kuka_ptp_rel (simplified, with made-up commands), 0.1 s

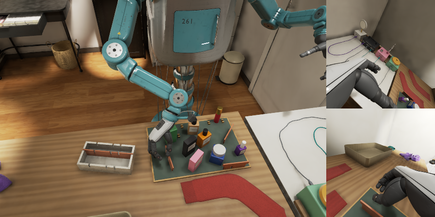R joints 60 26 -86 79 -162 86 -30, 575 -216 95, 45 11 -89, 24 -97 0, 17, tips 15 31 124, 21 63 125, 4 63 126. L joints -17 42 41 121 76 -69 74, 403 402 308, 43 -81 -41, -68 -59 44, 96, tips 15 12 123, 21 -106 124, 4 -106 125. Torso joints 389. Base. Camera 983 -286 802, -67 11 -74, 16 99 0

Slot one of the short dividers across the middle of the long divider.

R: PTP_REL {A1 0.84, A2 -2.18, A3 -1.86, A4 -1.97, A5 1.20, A6 0.91, A7 3.14}
R: GRIP(17.1)
L: PTP_REL {A1 0.02, A2 0.04, A3 0.04, A4 0.02, A5 0.03, A6 -0.04, A7 0.06}
